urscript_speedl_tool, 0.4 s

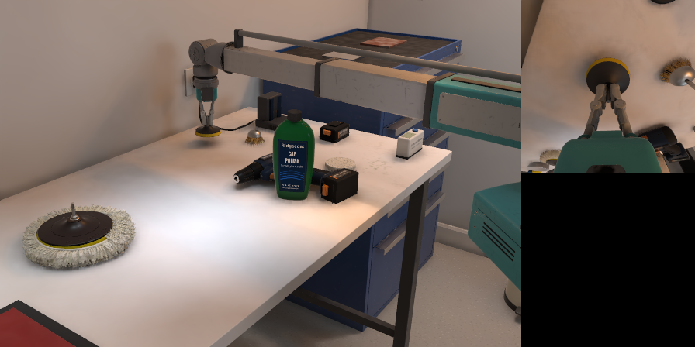R -150 521 1599, 0 100 0, 99 0 15, 5. Camera 1388, 0 39 92, 100 0 0

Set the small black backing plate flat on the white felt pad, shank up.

speedl(in_tool([0.001, -0.001, -0.088, 0.00, 0.00, 0.00]), a=5)
rq_move(255)
